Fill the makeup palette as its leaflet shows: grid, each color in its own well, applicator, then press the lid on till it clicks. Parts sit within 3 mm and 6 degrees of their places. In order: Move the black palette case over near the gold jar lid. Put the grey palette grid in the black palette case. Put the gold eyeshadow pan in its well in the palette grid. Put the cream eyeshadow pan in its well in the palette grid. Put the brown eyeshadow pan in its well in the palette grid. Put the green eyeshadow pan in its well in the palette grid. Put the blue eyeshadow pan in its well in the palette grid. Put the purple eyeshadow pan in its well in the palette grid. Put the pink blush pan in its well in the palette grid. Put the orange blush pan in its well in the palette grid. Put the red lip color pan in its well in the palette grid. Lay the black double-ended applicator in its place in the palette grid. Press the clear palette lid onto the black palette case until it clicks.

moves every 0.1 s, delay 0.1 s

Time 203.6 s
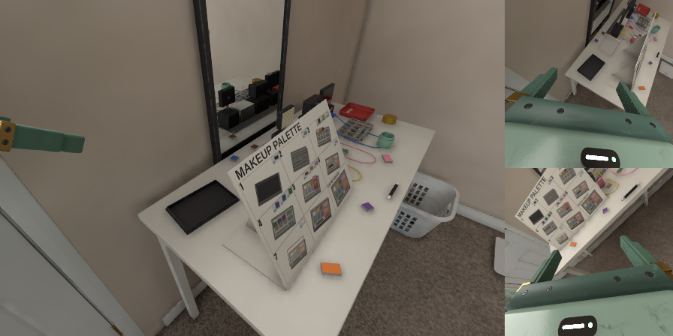C538 R619589300443540571581541542110e612583201 L437537316523563574594504467110e373546248

hold
L499501500
L495507502498499500500
L489519505496498499500
L482532507494497498500
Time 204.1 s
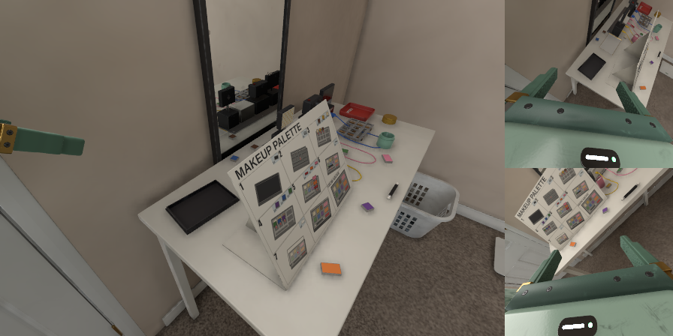C538 R619589300443540571581541542110e612583201 L435539317523564573595503468110e373546248

L475544508491495499500
L470556506489494500500e497525481
L466566502487494500500e497528476
L463572495486494501500e497525472
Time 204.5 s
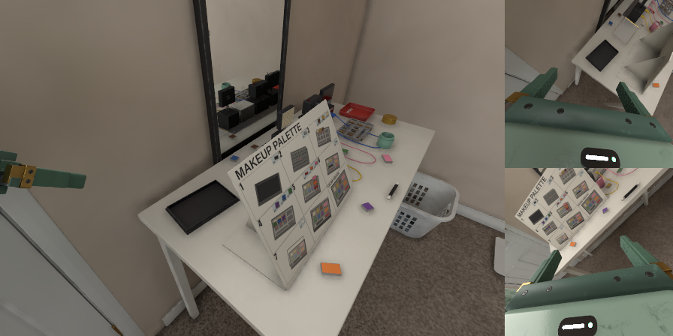C538 R619589300443540571581541542110e612583201 L424561320519574565597497475110e371555241

L463575488486494502500e497521470
L464574481486495504500e498517470
L466569477486496504500e498512472
L470559475487497504500e499508476
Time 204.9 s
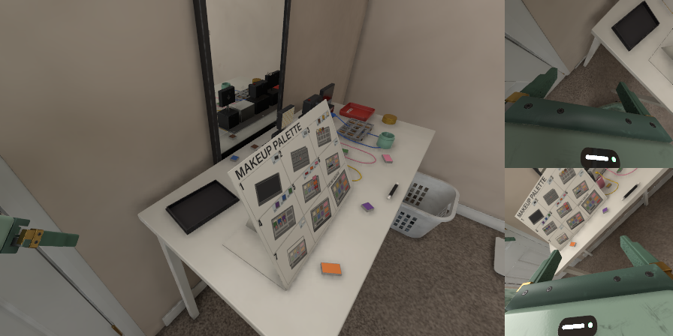C538 R619589300443540571581541542110e612583201 L409592315511586549598497483110e370565228

L476547476489498504500e499505480
L483533480492498504500e500503486
L490520487
L496508494498500501500
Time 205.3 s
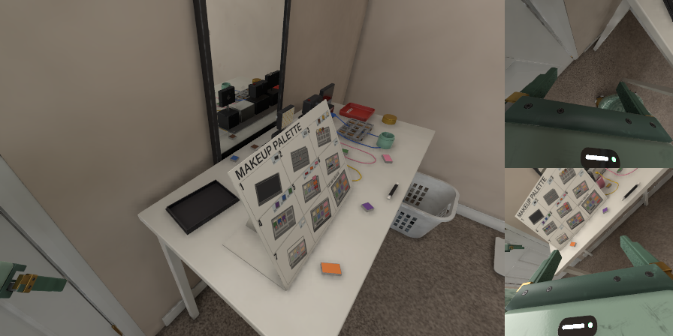C538 R619589300443540571581541542110e612583201 L399611306505593537599500487110e369567220

hold
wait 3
R500499500
R498498502502500500500
R495497507504499500500
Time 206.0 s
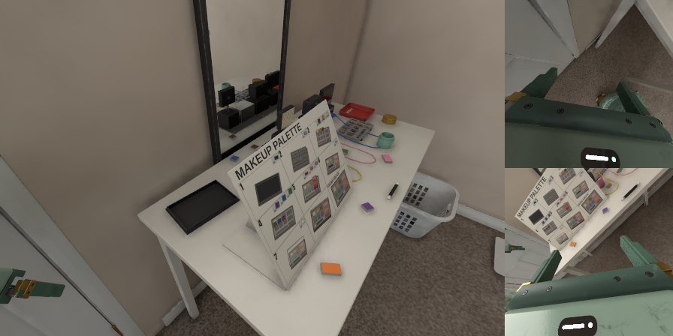C538 R619589300443540571581541542110e612583201 L399612305505593536599500486110e369567219

R492495512507498499500e501503505
R488493517510497499500e503502506
R484489522513497500500e502506509
R480486527516497500500e501509512
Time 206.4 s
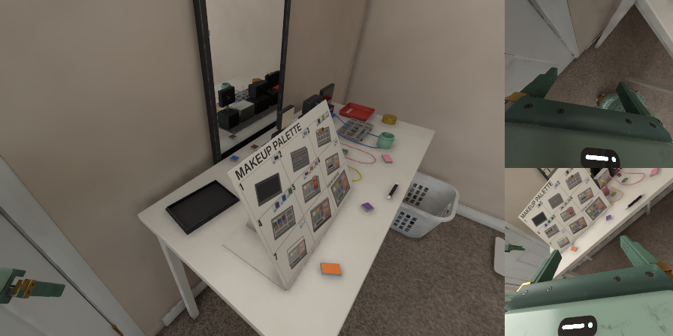C538 R616587305441534573580535548110e613585203 L399612305505593536599500486110e369567219

R477482530519497500500e500510514
R475478531521498501500e500511516
R472473533523500502500e500512518
R470469534524501503500e500512520
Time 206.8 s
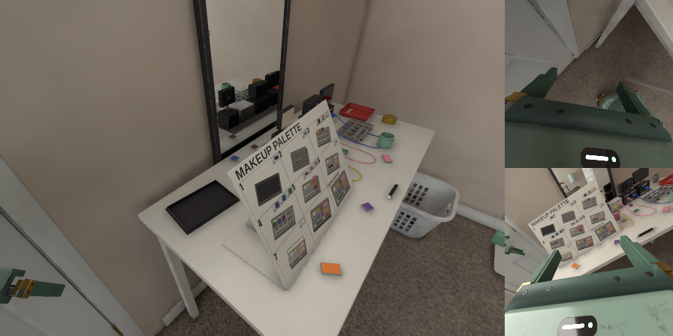C538 R606580318438514577578521559110e613589210 L399612305505593536599500486110e369567219

R470466533524503504500e500512523
R470464532523505506500e500511525
R471463531521506508500e499511527
R472463530518508508500e499510529
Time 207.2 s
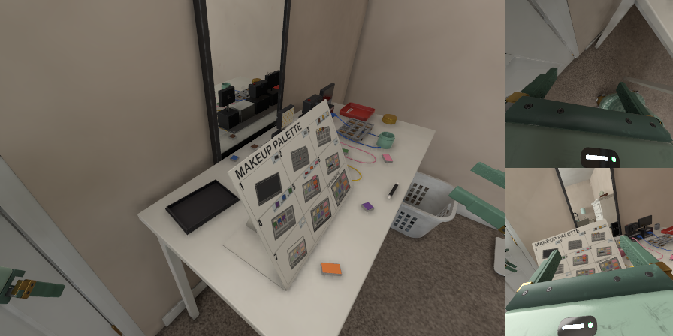C538 R594565332440483579579504561110e614593219 L399612305505593536599500486110e369567219

R473467528514510509500e499509529
R474472526510511509500e499507530
R475478526505511509500e499505531
R474486527499511508500
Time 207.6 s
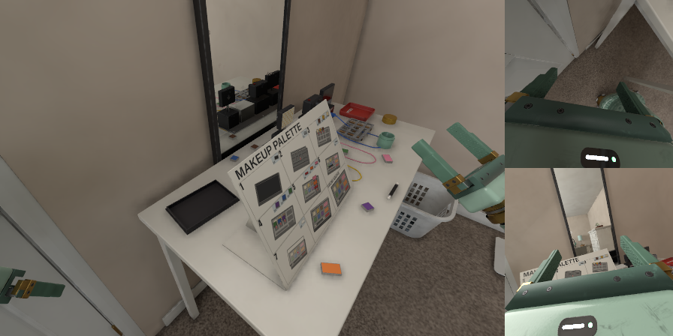C538 R582551345454459579586501550110e614597232 L399612305505593536599500486110e369567218

R473497527492509507500e500500533
R472507527486507506500e502496533
R472519527479504505500e504492534
R472531526474502504500e505488534
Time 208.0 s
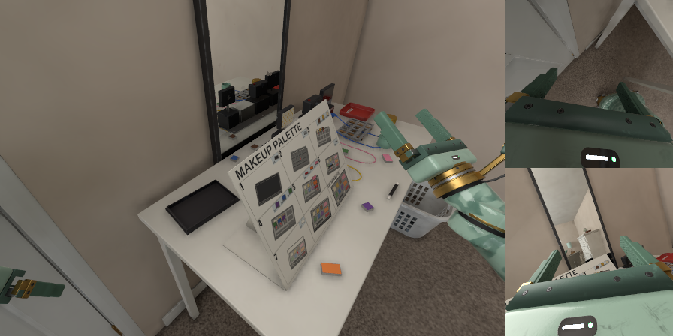C538 R571549357470462588591515538110e614597246 L399612305505593536599500486110e369567219

R472542522469500502500e507484533
R476547515467499500500e508481531
R480551507466498498500e509479528
R486552500466498496500e509477526
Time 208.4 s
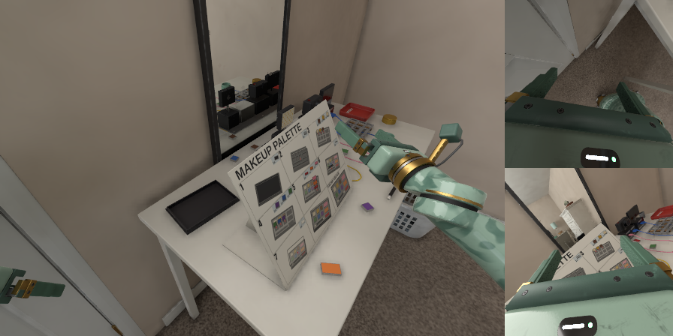C538 R560564367473500596591533526110e616592260 L399612305505593536599500486110e369567219

R492550492466499494500e509476523
R497547485468499492500e509476520
R503542480470499490500e508476518
R508537477472499488500e507478515
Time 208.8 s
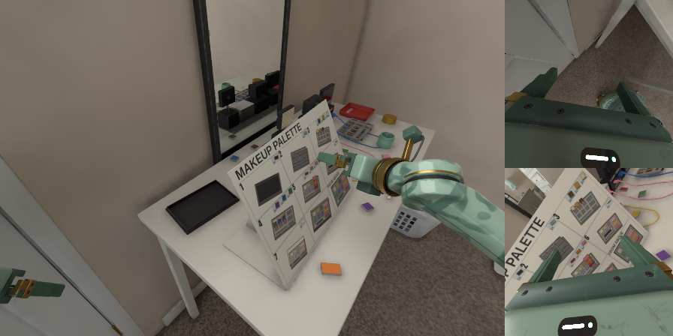C538 R555586365473546584593535510110e619583270 L399612305505593536599500486110e369567218

R512531474474498488500
R515525473477498488500
R517520474479499488500
R517515476481499489500
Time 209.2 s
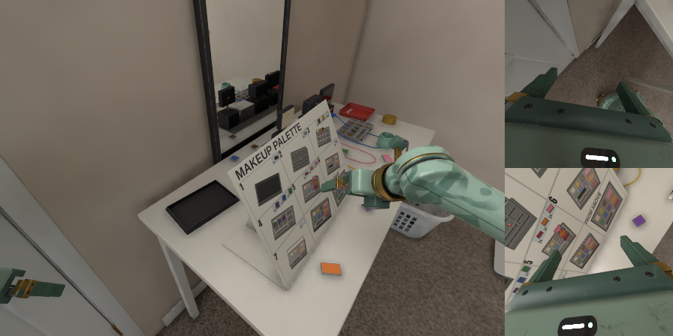C538 R560600355483578560598521500110e622574275 L399612305505593536599500486110e369567219

R516511478484498491500
R515508481486498492500
R513505484489499493500
R510503487491499495500
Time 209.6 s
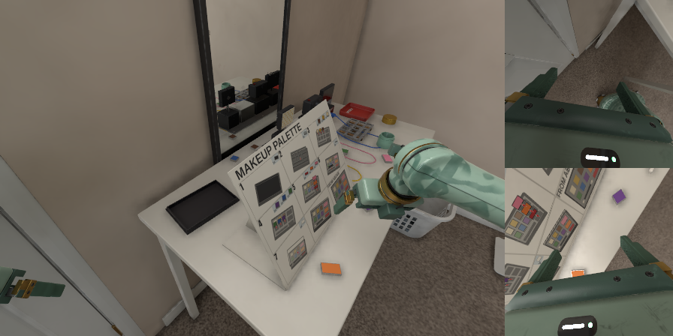C538 R567606345495592539600506499110e624568277 L399612305505593536599500486110e369567219

R508501490493499496500
R505500494
R502500497498500499500
R501500499
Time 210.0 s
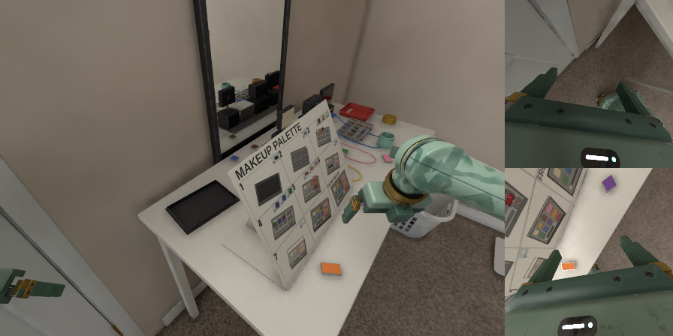C538 R571607341500595530600500499110e625566277 L399612305505593536599500486110e369567218

hold
hold
hold
B500500497
B499500488
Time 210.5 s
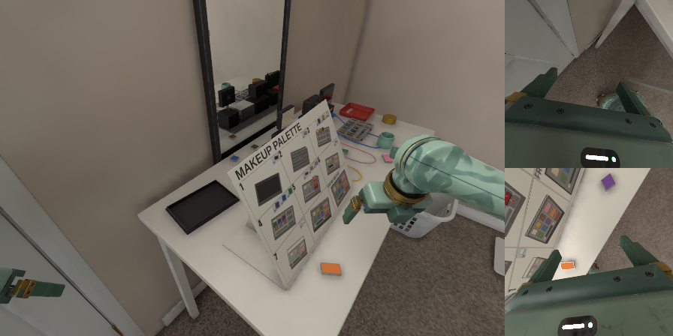C538 R571607341500596529600500499110e625566277 L399612305505593536599500486110e369567219

B497501475
B496502463
B495502452
B494502442
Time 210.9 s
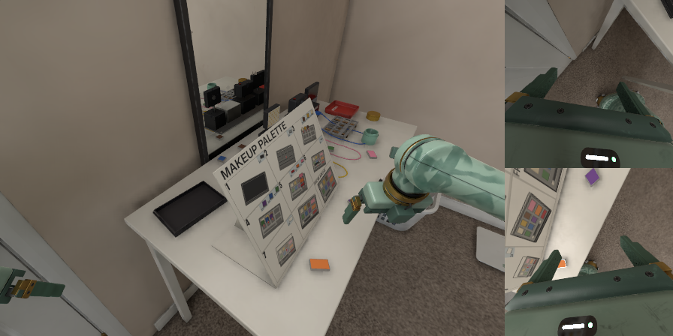C538 R571607341500596529600500499110e625566277 L399612305505593536599500486110e369567219

B493503434
B492503428
B492503424
B492503423
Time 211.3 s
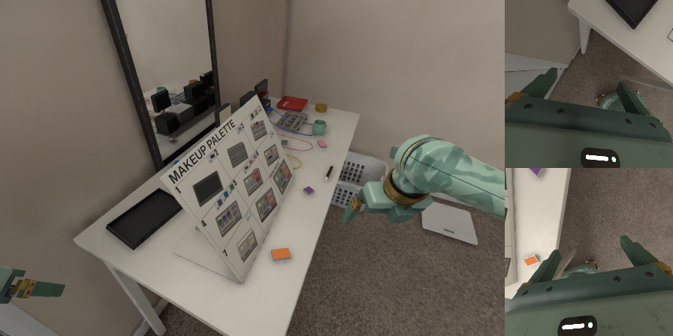C538 R571607341500596529600500499110e625566277 L399612305505593536599500486110e369567218

B492503423
B492503425
B492503430
B493503437
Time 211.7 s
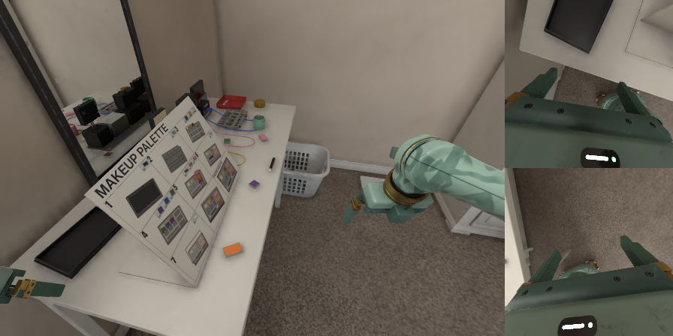C538 R571607341500596529600500499110e625566277 L399612305505593536599500486110e369567218

B494502446
B495501456
B497501467
B498501480
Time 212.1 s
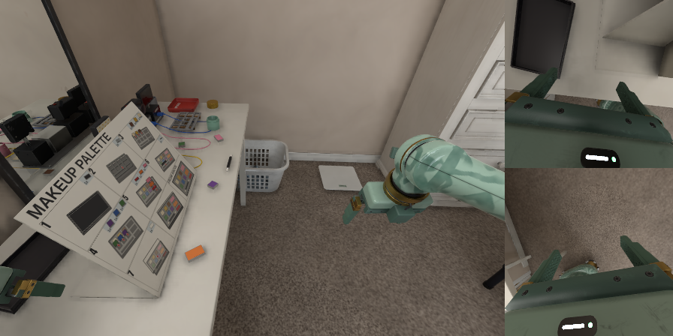C538 R571607341500596529600500499110e625566277 L399612305505593536599500486110e369567219

B499502492
B498509499
B495519501
B494525500
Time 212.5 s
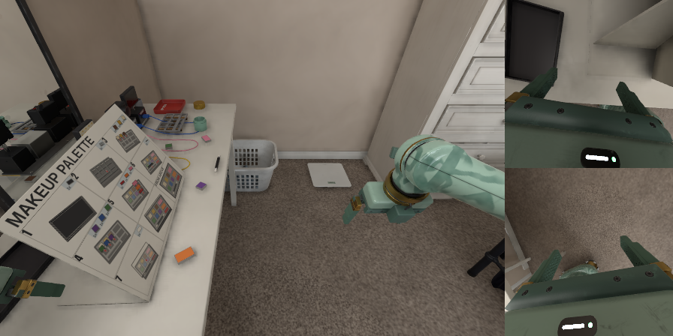C538 R571607341500596529600500499110e624566277 L398612305505593536599500486110e368567218

B494523500
B496514501
hold
hold
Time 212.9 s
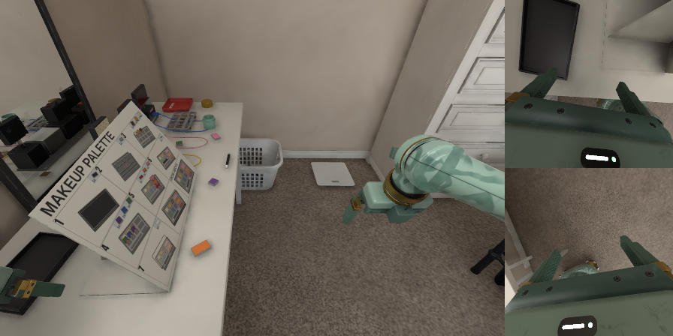C538 R571607341500596529600500499110e625566278 L399612305505593536599500486110e370567219

hold
hold
hold
hold
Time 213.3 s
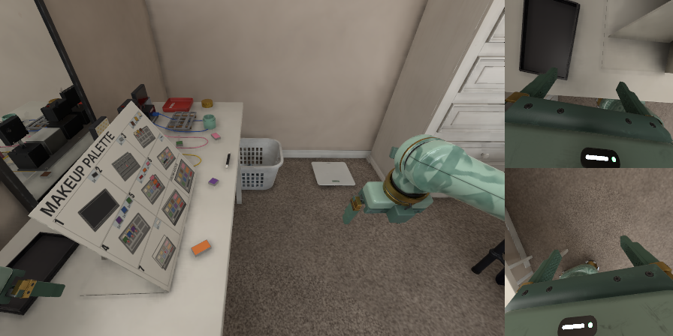C538 R571607341500596529600500499110e625566277 L399612305505593536599500486110e369567219

L497504507500500500460
L492510515500500500460
L487516525500500500460
L484520532500500500460
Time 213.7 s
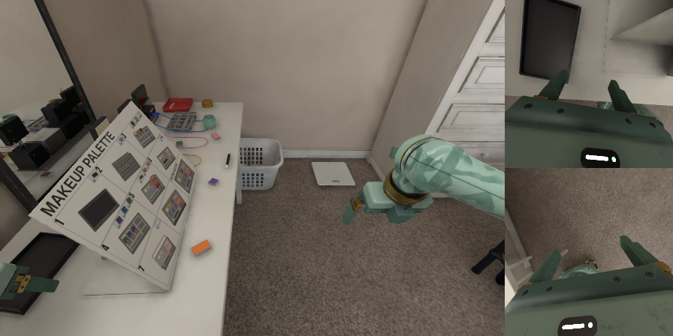C538 R571607341500596529600500499110e625566277 L397614309505593536599500486070e370570221

L483521534500500500460
L484519531501500501486
L488514524
L491509516
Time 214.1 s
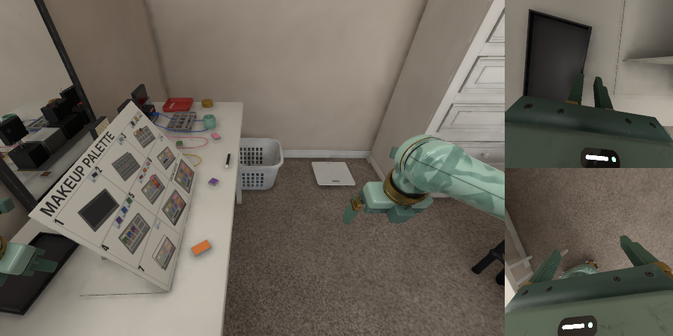C538 R571607341500596529600500499110e625566277 L391623322506593535599499486020e376577231

L495504508
hold
hold
hold
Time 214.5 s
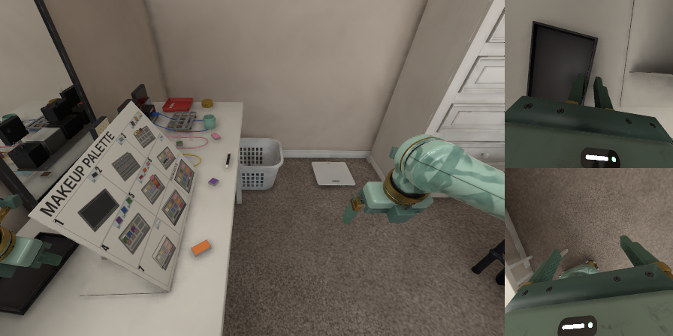C538 R571607341500596529600500499110e625566277 L388626327505593536599500486020e378579235

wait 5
L500499499
hold
hold
hold
L500500499
L500502497
L500503496
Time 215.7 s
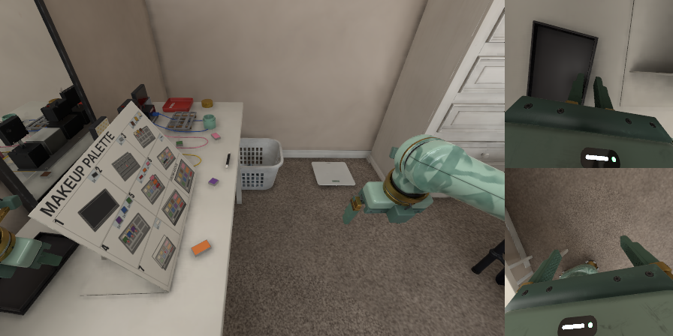C538 R571607341500596529600500499110e625566277 L388626326505593536599500486020e378579235

L500503496
L500503496
L500504497
L500505499
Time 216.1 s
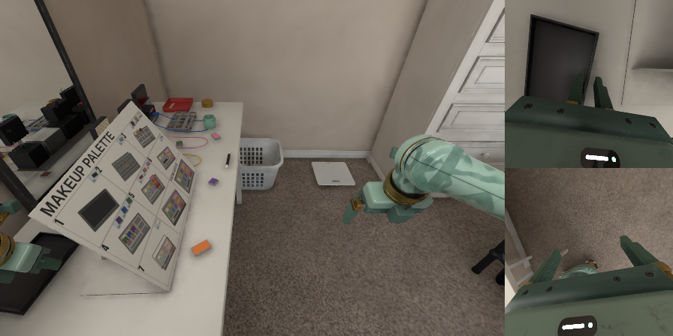C538 R571607341500596529600500499110e625566277 L388627325505593536599500486020e377579233

L500506500
L500506499
L500505499
L500505500
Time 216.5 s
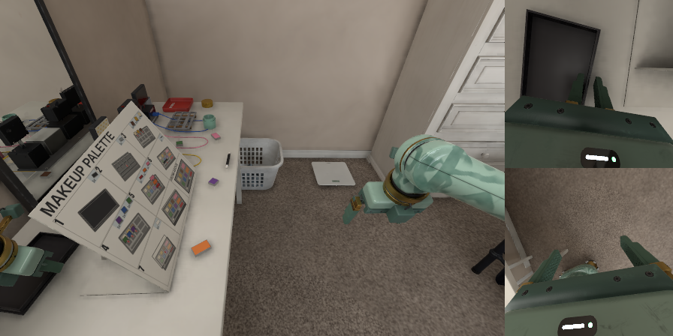C538 R571607341500596529600500499110e625566277 L388630325505593536599500486020e378580233

L500505500
L500505499
L500505499
L500505500
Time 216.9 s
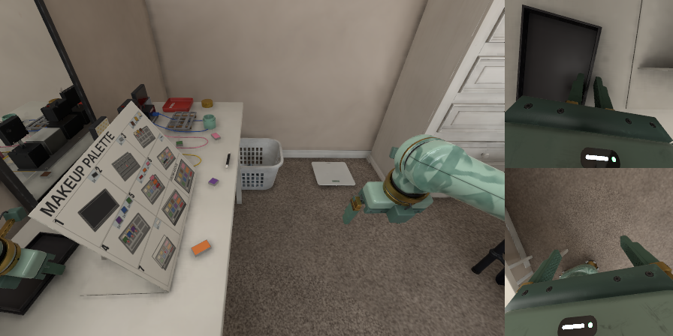C538 R571607341500596529600500499110e625566277 L388632325505593536599500486020e378581233

L500499500
hold
hold
hold
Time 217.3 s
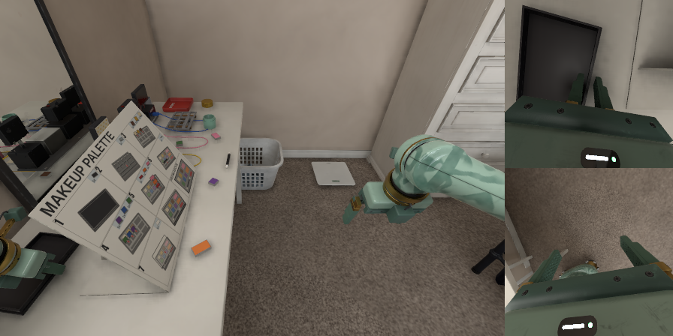C538 R571607341500596529600500499110e625566277 L388632325505593536599500486020e378581233

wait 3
L500499499
hold
L500499499499500500500
L500499500499500500480
hold
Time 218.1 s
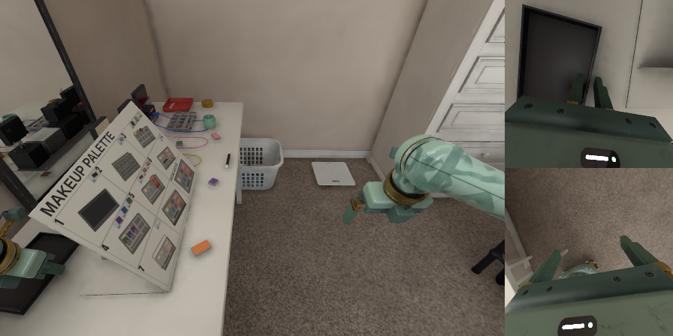C538 R571607341500596529600500499110e625566277 L388632325505593535599500486020e378581233

hold
hold
L500498500
L500491500
L500480500
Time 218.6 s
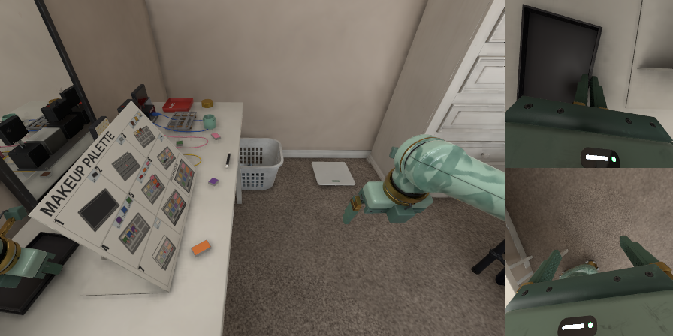C538 R571607341500596529600500499110e625566277 L388632325505593535599500486006e378581233

L500465499
L500457499
L500469500
hold
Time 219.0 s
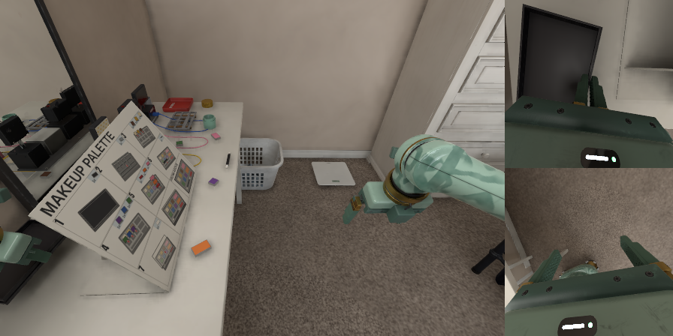C538 R571607341500596529600500499110e625566277 L388617325505593536599500486006e376576234

L500498500
hold
L500497499
L501490496
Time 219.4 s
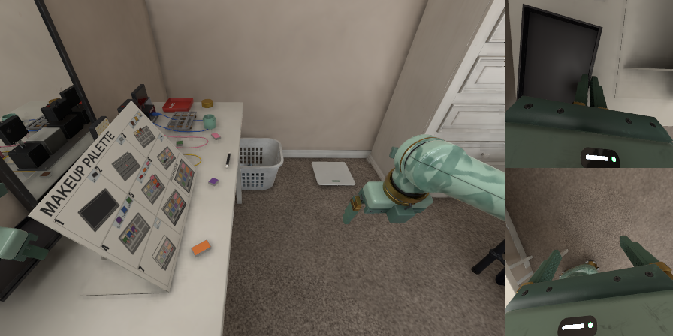C538 R571607341500596529600500499110e625566277 L388616325505593535599500486006e375574234

L503480493
L506468489
L507458486
L508452484500500500500
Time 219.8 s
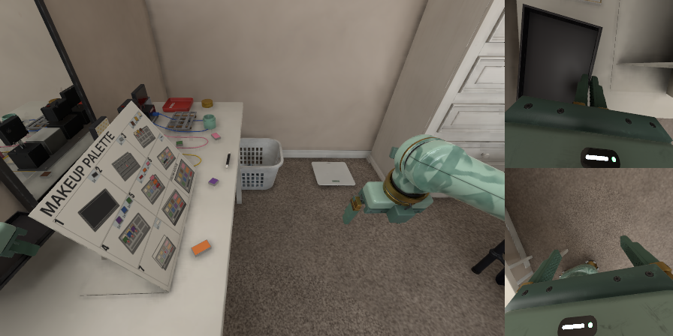C538 R571607341500596529600500499110e625566277 L390606321505593536599500486006e373571233

L509449483
L509449483
L509448483
L509448482
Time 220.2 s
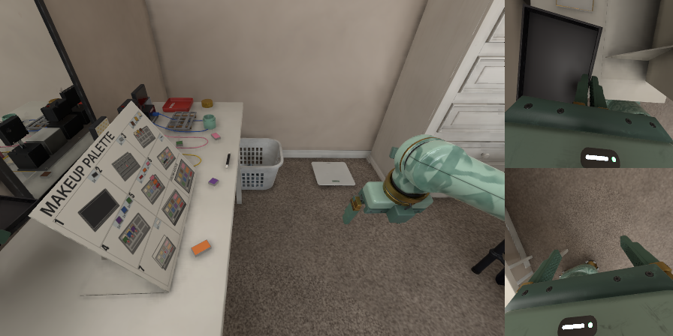C538 R571607341500596529600500499110e625566277 L393585314505593536599500486006e369560230

L508448482500500500500
L508452484
L507458486
L506469490
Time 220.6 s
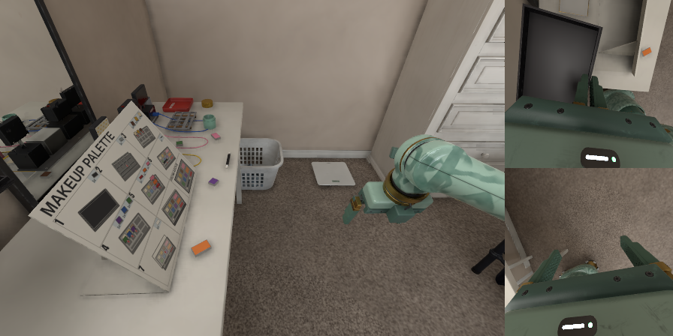C538 R571607341500596529600500499110e625566277 L397564307505593536599500486006e367549230

L504479493
L502489496
hold
hold
